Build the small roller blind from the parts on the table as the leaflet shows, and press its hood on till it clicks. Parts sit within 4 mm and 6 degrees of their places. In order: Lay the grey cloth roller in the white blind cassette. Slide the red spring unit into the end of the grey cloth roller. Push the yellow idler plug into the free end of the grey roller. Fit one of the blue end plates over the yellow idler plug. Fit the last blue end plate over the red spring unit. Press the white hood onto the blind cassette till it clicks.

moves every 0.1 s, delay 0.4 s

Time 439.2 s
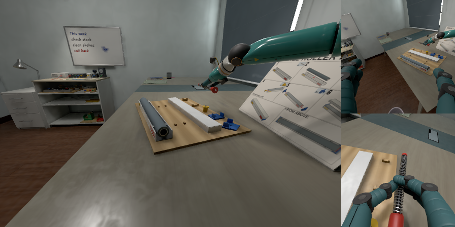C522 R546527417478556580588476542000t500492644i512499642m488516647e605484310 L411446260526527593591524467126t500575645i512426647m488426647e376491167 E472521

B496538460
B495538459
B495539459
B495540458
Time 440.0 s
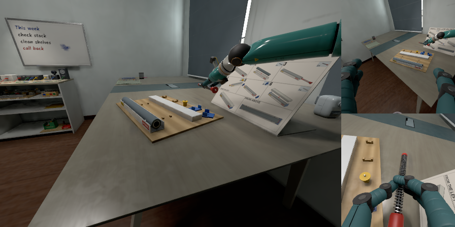C522 R546527417478556580588476542000t500492644i512499642m488516647e605484309 L411446260526527593591524467126t500575645i512426647m488426647e375491167 E472521

Rt500515493m500477490 B496536461
B495535462
B495534464
B496533466
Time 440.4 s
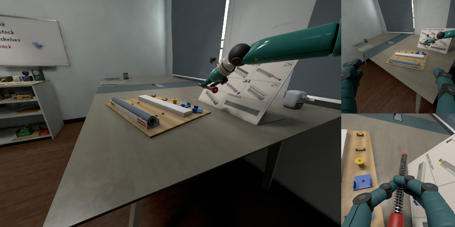C522 R546527417478556580588476542000t500492644i512499642m488516647e606484312 L410446260526527593591524467126t500575645i512426647m488426647e378491166 E472521

B497531468
B497529470
B497527472
B497524474
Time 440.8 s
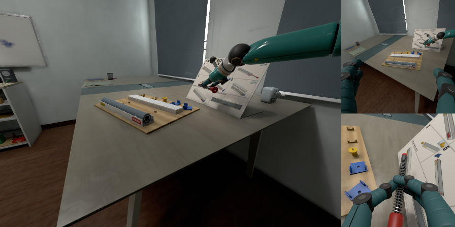C522 R546527417478556580588476542000t500492645i512499642m488516647e605484310 L411446260526527593591524467126t500575645i512426647m488426647e376491167 E472521

B497522477
B497519480
B497517482
Ri500495497m500476489 B498514485
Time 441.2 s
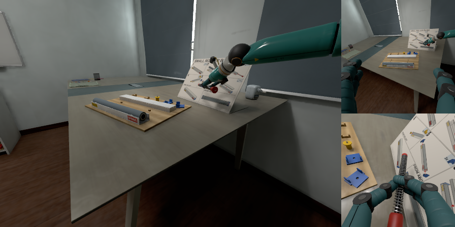C522 R546527417478556580588476542000t500492645i512499642m488516647e606484312 L410446260526527593591524467126t500575645i512426647m488426647e378491166 E472521

B499511488
B499508491
B499505494
hold
